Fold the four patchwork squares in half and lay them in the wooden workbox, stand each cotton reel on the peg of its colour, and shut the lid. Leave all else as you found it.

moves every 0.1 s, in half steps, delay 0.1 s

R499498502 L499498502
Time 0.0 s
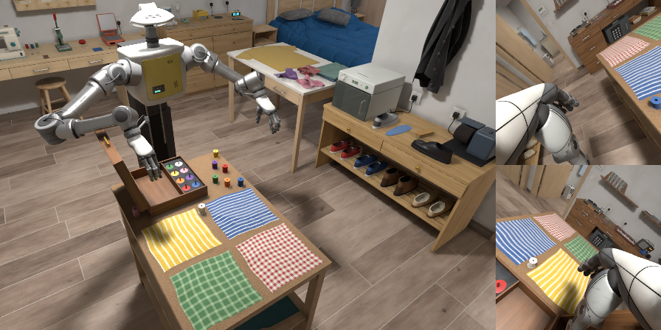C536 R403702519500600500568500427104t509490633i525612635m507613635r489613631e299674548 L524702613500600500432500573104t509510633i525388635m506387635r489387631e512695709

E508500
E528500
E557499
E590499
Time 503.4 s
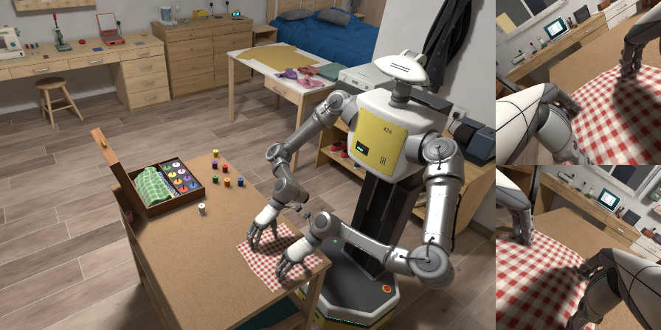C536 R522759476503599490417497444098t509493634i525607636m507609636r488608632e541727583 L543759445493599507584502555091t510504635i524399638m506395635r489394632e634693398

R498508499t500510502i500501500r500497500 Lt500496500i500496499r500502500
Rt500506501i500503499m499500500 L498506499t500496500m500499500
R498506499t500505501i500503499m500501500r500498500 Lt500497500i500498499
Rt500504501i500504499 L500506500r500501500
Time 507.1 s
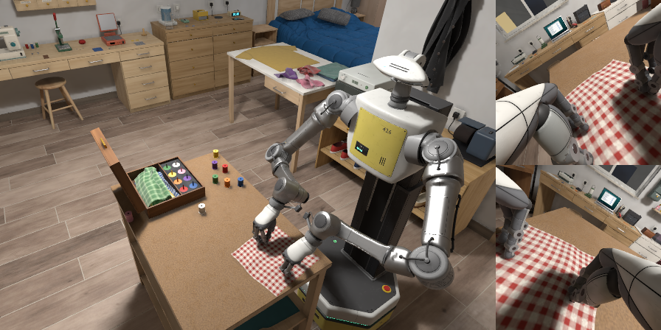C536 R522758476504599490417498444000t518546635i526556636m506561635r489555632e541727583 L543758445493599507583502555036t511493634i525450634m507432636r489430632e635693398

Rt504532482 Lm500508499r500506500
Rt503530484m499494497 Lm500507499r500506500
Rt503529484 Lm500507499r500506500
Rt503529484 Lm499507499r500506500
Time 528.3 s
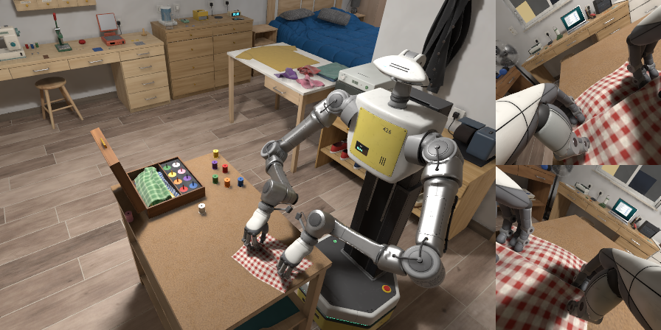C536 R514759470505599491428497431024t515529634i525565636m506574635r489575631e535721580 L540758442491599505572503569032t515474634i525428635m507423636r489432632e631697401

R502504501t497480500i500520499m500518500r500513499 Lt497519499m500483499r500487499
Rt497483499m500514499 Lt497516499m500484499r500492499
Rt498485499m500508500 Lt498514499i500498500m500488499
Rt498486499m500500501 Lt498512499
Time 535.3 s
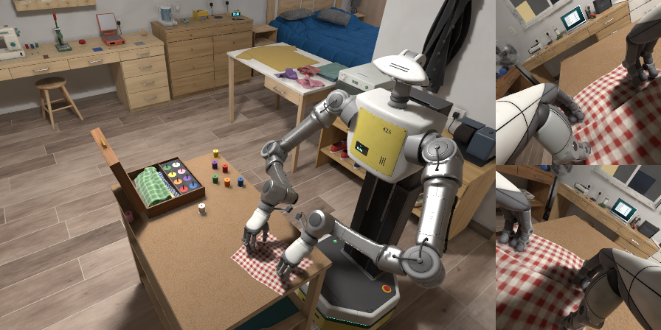C536 R514758470505599490428497431053t512509635i525576635m507579636r489573631e536722580 L540759442491599506572503569041t514480633i525425636m507420635r489428632e632697401

hold
hold
hold
hold
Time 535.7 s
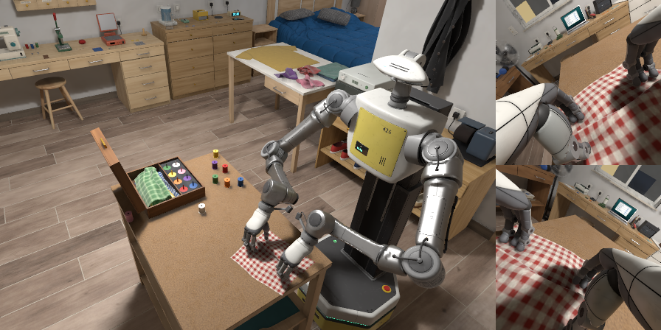C536 R514758470505599490428497431065t510496634i525576635m507579636r489573631e536722580 L540759442491599506572503569041t514480633i525425636m507420635r489428632e632697401

Lt498512500
Lt497516502
hold
Lt497515501
Lt497519499
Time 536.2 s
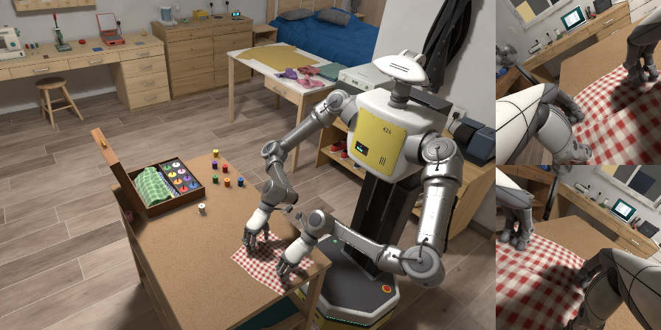C536 R514758470505599490428497431065t510496634i525576635m507579636r489573631e536722581 L540758442491599506572503569045t513484635i525425636m507420635r489428632e632697401

Lt497520498
Lt497520498
hold
hold
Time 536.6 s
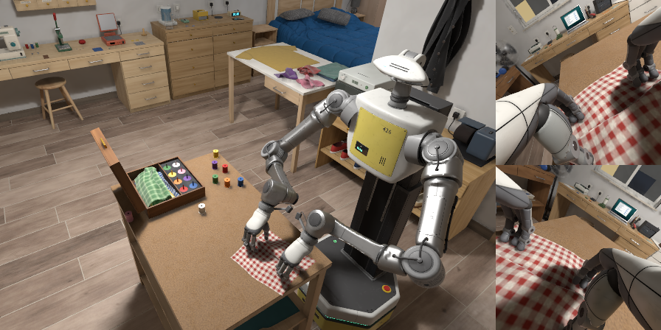C536 R514758470505599490428497431065t510496634i525576635m507579636r489573631e536722581 L540758442491599506572502569056t511494635i525425636m507420635r489428632e632697401

hold
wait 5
L505506503500500500500
R502504501
R502504501501500498500 L503506502501500498500
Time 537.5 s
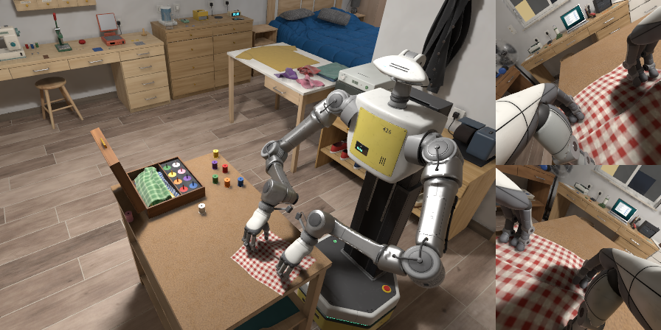C536 R514758470505599490428497431066t510496634i525576635m507579636r489573631e536722581 L540758442491599506572502569061t510500635i525425636m507420635r489428632e632697401

hold
Rm500499500
hold
hold
Ri500513500m500511500r500510501
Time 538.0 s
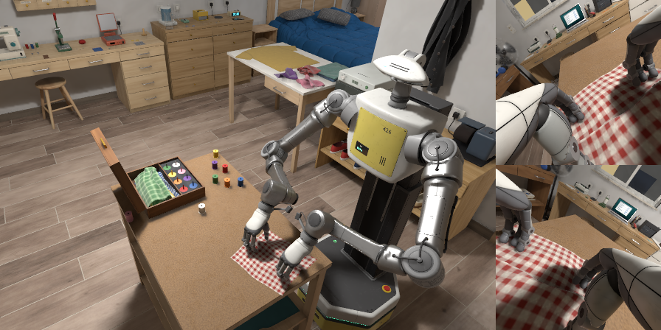C536 R514759470506599490428497431067t509494634i525576635m506579635r489573631e536722580 L540759442492599507572501569067t509505634i525425636m507420635r489428632e632697401

Ri499514501m500514502r500514502
Ri499514500m500514502r500514502
Ri500513500m500514502r500514501
Ri501511499m499514501r500513500
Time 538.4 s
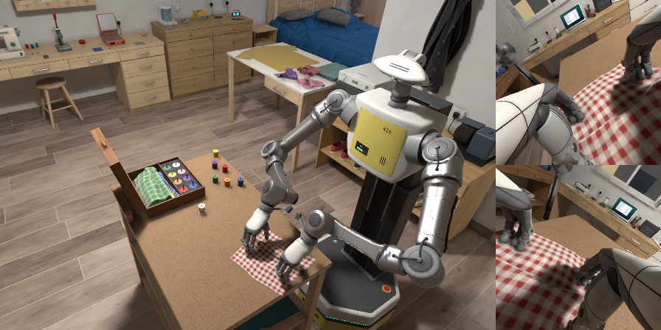C536 R514759470506599491428498431077t509495634i524590636m506585635r489586633e536722580 L540759442492599507572501569067t509505634i525425636m507420635r489428632e632697401

Ri501508500m499514501r500512499
Ri500506500m499514501r500511498
Ri500504500m499514500
Rm500514500
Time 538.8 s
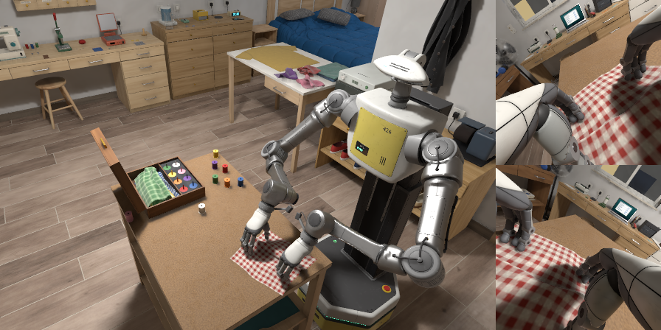C536 R514759470506599490428497431087t509494634i525602636m506593635r489601632e536722580 L540759442492599507572501569067t509505634i525425636m507420635r489428632e631697401

Rm501514500
Rm501514499
Rm501514498
Rm501509499 Li500491500m500492500r500491500
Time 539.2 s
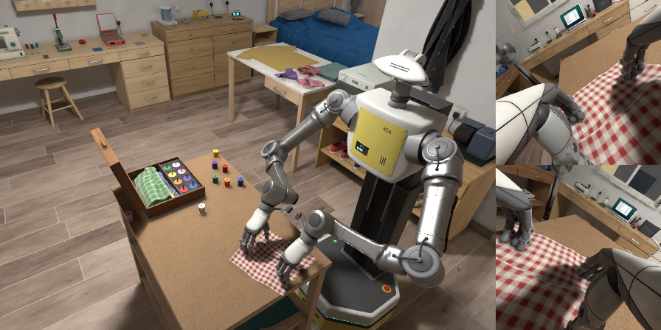C536 R514759470506599491428498431094t509494634i525604635m506604635r489605631e536722580 L540759442492599507572501569067t509505634i525425636m507420635r489428632e631697401

Rm500499500 Li499486501m500487502r500489501
Rm500495501 Li499486501m500486502r500486502
Rm499495501 Li500486500m499486502r500486501
Rm500497501 Li501486499m499486502r500486500
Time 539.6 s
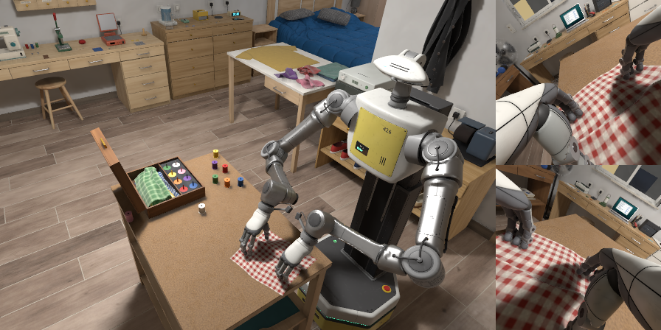C536 R514759470506599491428498431098t509494633i525604635m507612634r489605631e535722580 L540759443492599507572501569075t509505634i524412637m507415634r489417633e631697401

Li501487499m499486501r501486500
Lm500486501r500486499
Lm501486501r500488498
Lm502486500r499494498
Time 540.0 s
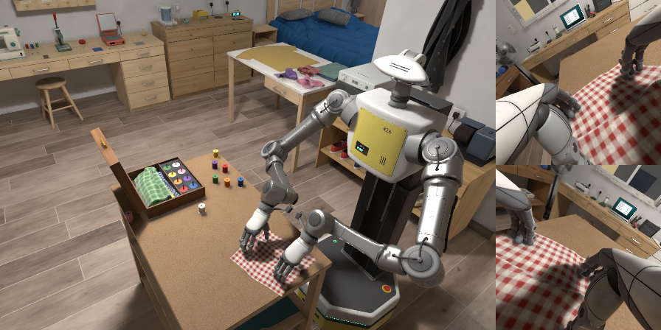C536 R514759470506599491428498431097t509494633i525604635m507610635r489605631e536722580 L540759443492599507572501569087t509506634i525396636m506409635r489400633e631697401

Lm503486500r500499499
Lm503486500
Lm503486499r500501500
L503504499500502500500m501486499
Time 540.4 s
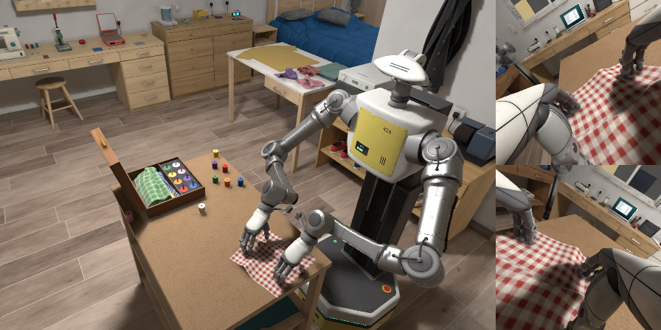C536 R514759470506599491428498431097t509494633i525604635m507610635r489605631e536722580 L540759443492599507572501570093t509506634i525396636m508399634r489394631e631697401

Lm498486498
Lm497498500
Lm498505502
Lm499508502
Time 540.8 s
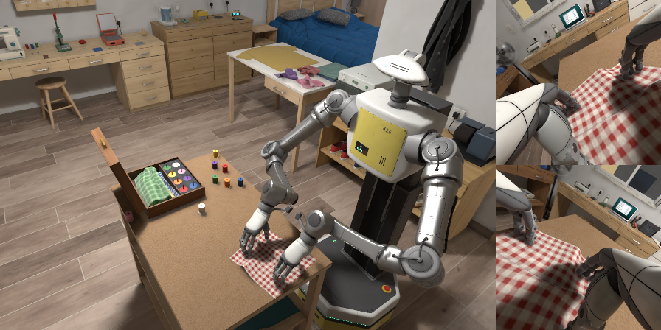C536 R514759470506599491428498431098t509493633i525605635m507610635r489605631e536722580 L540759443492599507572501569101t509506633i525396636m508383633r489395631e632697401

R502500501503500499500 Lm499506501
R499498502506498494500 Lm499511502
R498498499507498493500 Lm499513502
R495498497507498493500 Lm499514501
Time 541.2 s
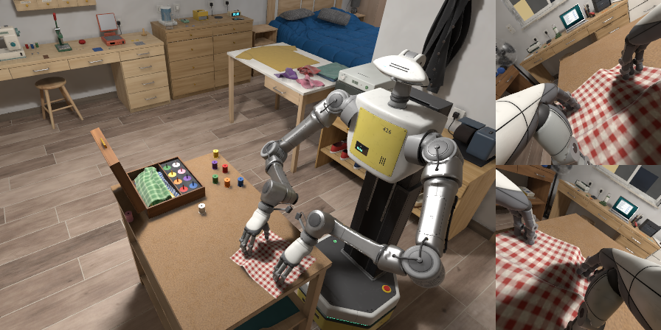C536 R514758470507599492428500431097t509494633i525604635m507610635r489605631e535721579 L540759443492599507572501569099t509507633i525396636m507388635r489395631e632697401

R494500494506500494500m499498500 Lm499514501
R493502493m498499501 Lm499513500
R502498501500500500500m498501501 L502498501500500500500m499509500
Rm498505501 Lm500504500
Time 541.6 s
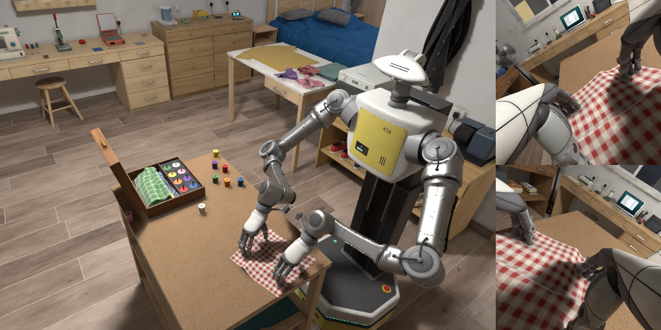C536 R513758469510599496428505431095t509494633i525604635m507605635r489605631e533719577 L540759442491599506572502569095t509507633i525396636m506395635r489395631e632697401

Rm499505500 Lm501495500
Rm500502500 L502500501m501491500
Lm501491500
hold
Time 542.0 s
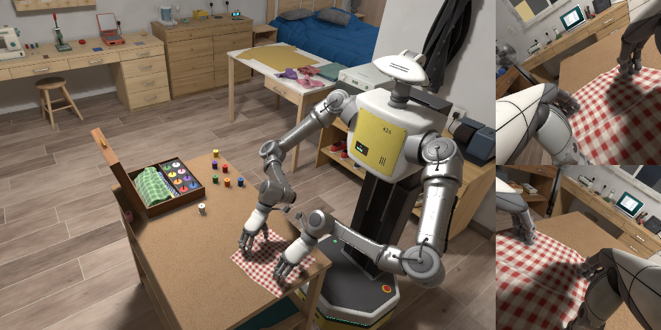C536 R513758469510599495428504430096t509494633i525604635m506608636r489605631e533719577 L540759442491599506572502569094t509506634i525396636m506396635r489395631e632697401

Rm501501499 Lm500493499
Rt500502500i500499500 Lt500499500m499500500r500501500
Rt501505500i500496500m500497500r500496500 L502498501t501495500i500503500m500505500r500505500
R502496501t501508500i500495500m500493500r500495500 L502494501t501492500m500510500r500506500
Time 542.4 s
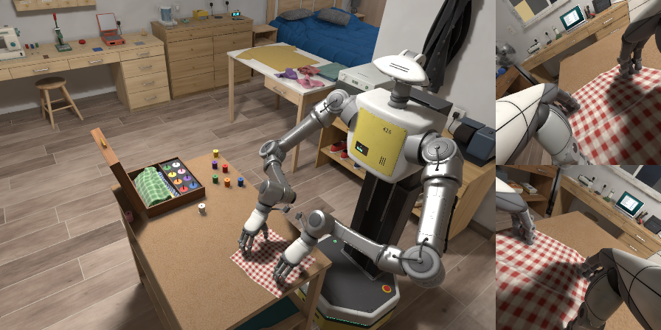C536 R513758469510599496428504430096t509494633i525604635m506608635r489605631e533719577 L540759442491599506572502569098t509506633i525396636m507389635r489395631e632697401

R502492501499498502500i500495500m500490500r500495500 L502490501500498500500t502489501i500504500m500511500r500506500
R502490501496498502500t501506500i500495500m500495500r500495500 L502488501500496500500t501494500i500504500m500505500r500505500
R502488501496496502500t501505500m500495500r500496500 L503486502501496498500t501495500m500505500
R502486501496496502500t500506500m500498500r500495500 L504484501501496498500i500504500
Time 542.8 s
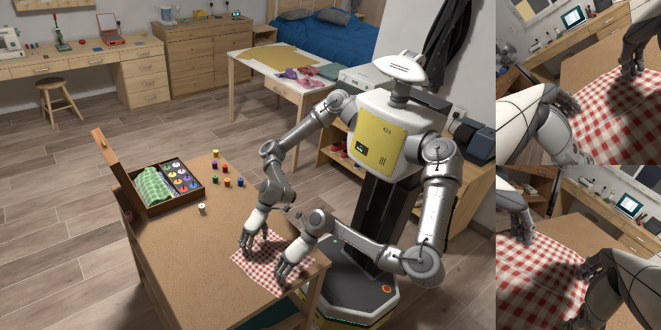C536 R513757469509599495429503430080t511503634i525598635m506600635r489599631e533719578 L540757442491599506571502570080t511496634i525400636m507401635r489402631e632697401

R501486498498498503500t500501500m500499500r499500500 L504484498501496498500t500492500i500504500m500503500r500503500
R502490494498498503500t500500501m500498500r499500500 L502486494t500499500i500499500m500501500r500500501
R498492489t500499500r500501500 L499490490500498500500t500501500i500501500
R496496488 L498494489r500499500
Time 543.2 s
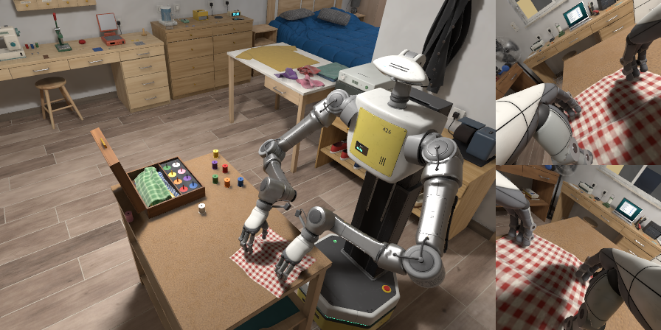C536 R513755469508599493430500429074t511506634i525596635m506598635r489596631e533719578 L541755442492599507570500572071t512491634i525405636m507404635r489405631e631696400

R496498488 L496498488i500501500
R498502489 L495502489
R497506493 L497506493
R499510497 L499512497
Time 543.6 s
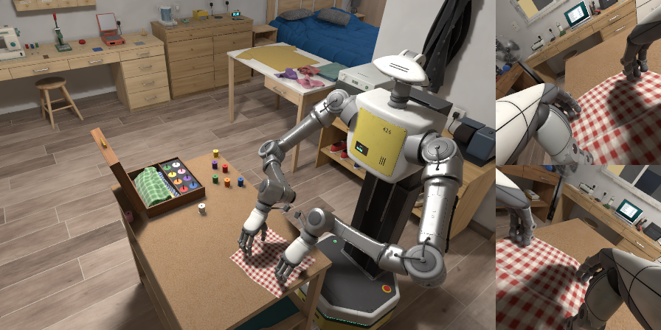C536 R512754466507599493431500428074t511506634i525596635m506596635r489597631e532718576 L540754439492599507569500572073t511493634i525405636m507404635r489404631e632695400

R500512500 L502514501
R502512501 L502512501
R502510501 L502508501
R502506501 L502506501
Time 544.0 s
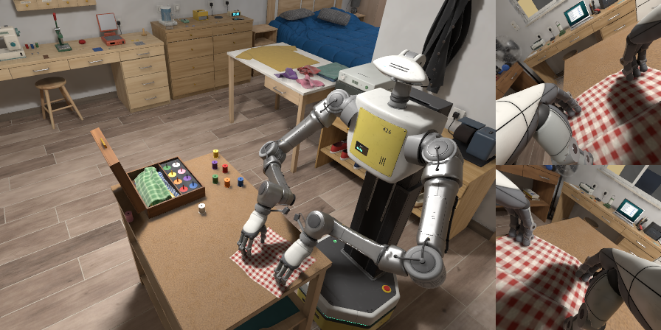C536 R512757465507599493431500428074t511506634i525596635m506596635r489597631e533719575 L539757438492599507569500572073t511493634i525404636m507404635r489404631e632696400

L502504501e496496499
R502500501
hold
hold
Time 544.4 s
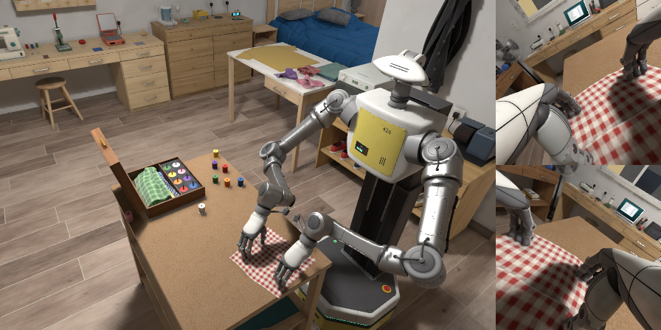C536 R512758465507599493431500428074t511506634i525596635m506596635r489597631e534720575 L539758438492599507569500572073t511493634i525404636m507404635r489404631e632696400

R503498502t500502500i500499500m500499500r500499500 L502496501t500499500i500499500m500501500r500501500
R503496502499500502500t501505500i500496500m500496500r500496500 L503496502499500502500t501496500i500503500m500504500r500504500
R502494504496500502500t501508500i500492500m500492500r500492500 L502494504t501492500i500506500m500508500r500508500
R504494505t502510500i500490500m500490500r500490500 L504494505498500503500t502490500i500510500m500510500r500510500
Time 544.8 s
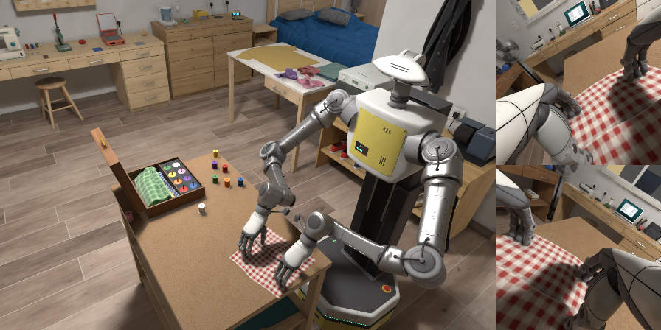C536 R512758465507599492431499428071t512507634i525595635m506595635r489595631e534720575 L539758439492599507569501572072t512493634i525404636m506405635r489405631e632696400

R504494505498500503500t502511500i500489500m500489500r500489500 L504492505t502489500i500510500m500511500r500511500
R506492506498500503500t501505500i500494500m500494500r500495500 L506494506496500502500t502491500i500511500m500506500r500505500
R507494507t501511499i500494499r500495500 L506494506t500497500i500505500m500505500r500505500
R507496507t500498500i500499500m500499500r500499500 L507496507t500498500i500504499m500504500r500503500
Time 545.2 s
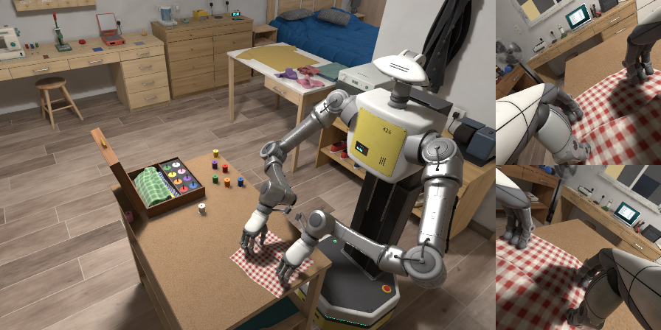C536 R513757466505599490431496428047t513519634i525582635m506582635r489583631e534720577 L540757439490599505569504572045t514480634i525419636m506418635r489417631e632696400

R507498507499500502500t500500501i500497500m500496500r500496500 L509498508t500501500m500501500r500504500
R507498507t500499500i500500501m500499500 L509498508t501488498i500509498m500503499r500506500
R507498507t501516498i500492499m500497499r500495500 L507498507t500500501i500500501m500501500r500501500
R507498507t500501500i500499500m500499500r500499500 L507498507499500502500t500498500i500499500
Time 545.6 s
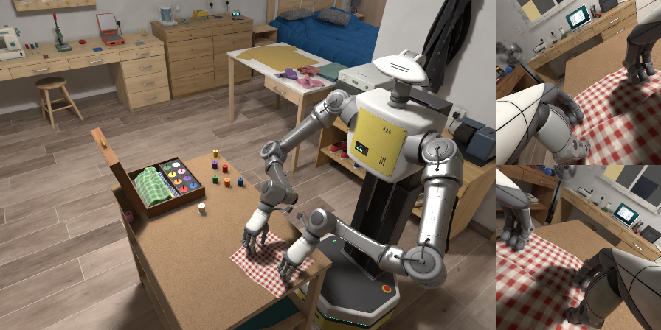C536 R514757467504599490431495428043t514521634i525580636m506580635r489579631e535721579 L541756441490599504569504572035t515474633i525425634m506421635r489423631e633697400

R507500507t500501500i500498500 L506502506500500500500t499504501i500496501
R506504506501500498500t499495501i500503501r500502500 L506504506t500501500i500499500r500499500
R502504504 L502504504
R502504501i500501500 L501504503
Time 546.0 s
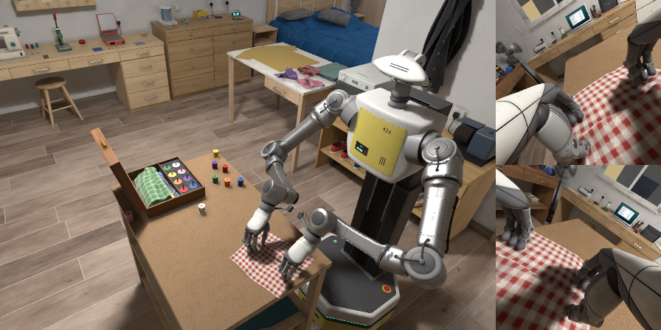C536 R515757468505599490431496428038t514524634i525578636m506579635r489579631e536722580 L542757442490599505569504572040t514477634i525421635m506421635r489421631e633698401

R502504501t500499500
L502502501
hold
hold
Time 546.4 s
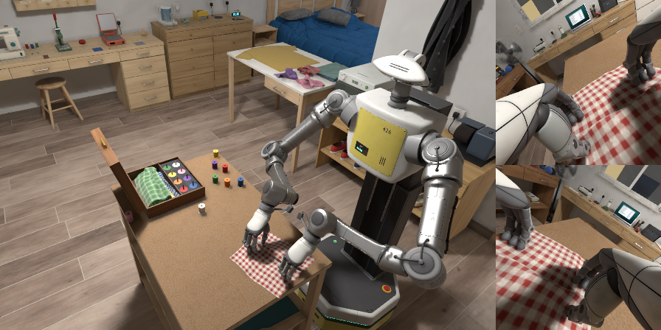C536 R515758468505599490431496428039t514523634i525578636m506579635r489579631e536722580 L542758442490599505569504572040t514477634i525421635m506421635r489421631e633698401

hold
R500500500
L502502501
R502502501 L502504501
L502506501
hold
